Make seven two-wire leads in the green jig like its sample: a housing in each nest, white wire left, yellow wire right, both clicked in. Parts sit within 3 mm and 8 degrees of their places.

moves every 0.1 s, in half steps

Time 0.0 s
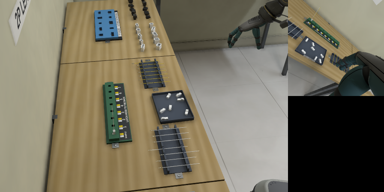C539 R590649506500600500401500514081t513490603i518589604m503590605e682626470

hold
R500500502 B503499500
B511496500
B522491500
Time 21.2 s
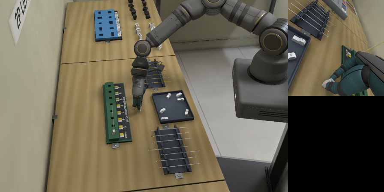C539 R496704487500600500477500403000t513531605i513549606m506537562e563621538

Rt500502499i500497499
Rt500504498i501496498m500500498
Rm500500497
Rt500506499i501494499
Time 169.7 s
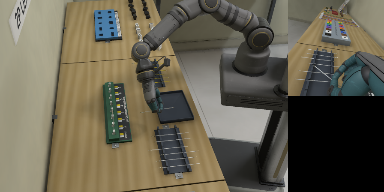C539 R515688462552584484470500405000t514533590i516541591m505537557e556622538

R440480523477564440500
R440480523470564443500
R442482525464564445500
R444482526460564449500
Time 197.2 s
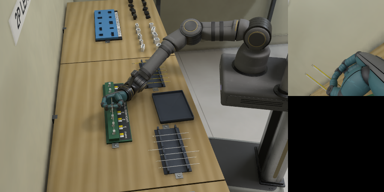C539 R474686461514486402401503485000t515533591i516544592m505538553e549661555

R567496535516482505500t500493500i499509500m500500505
R604500532529468508500t500495500
R611504515543452515500i499504500m500500505
R597510496554442522500m500500504
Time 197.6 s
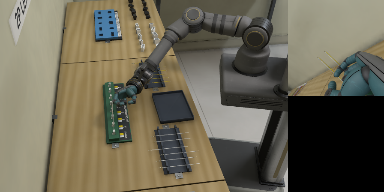C539 R488686466529501404404502471005t515527591i515552592m505537558e551650564

R574512478558434529500m500499504
R563512469559432535500
R557510466555430540500
R557510466552432546500
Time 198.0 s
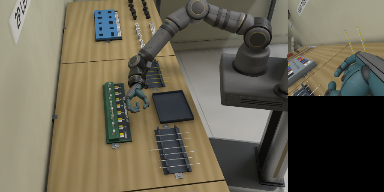C539 R500690463556534424419501441005t515527591i515553592m505536562e551636551

R559512465546432552500
R561514465540434555500
R561514465533434559500
R563514467529434561500
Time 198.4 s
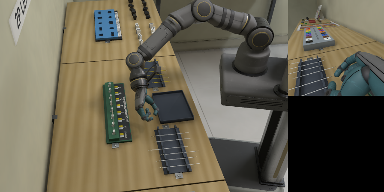C539 R511694457561572467452500412005t515527591i515553592m505536562e552630537

R565514467523434564500
R567516469517434566500
R565516469509436565500
R562516473503438560500
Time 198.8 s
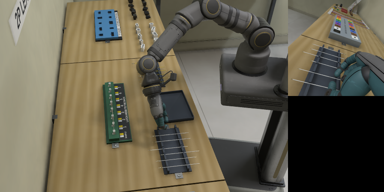C539 R521697452535593496490500401005t515527591i515553592m505536562e557623530

R550514480500452548500
R537508487497466534500
R521504494498482520500
hold
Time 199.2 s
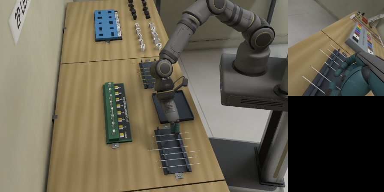C539 R528700449514599502512500401005t515527591i515553592m505536562e560619529

hold
hold
hold
R499508508
R499520512
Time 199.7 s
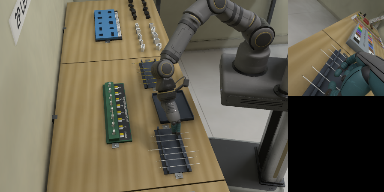C539 R528700449511599502514501401005t515527591i515553592m505536562e560619529

R499536518498498500500
R500546520t500503500i500497500
R501540516t499505500i500495500
R501528510i500495500
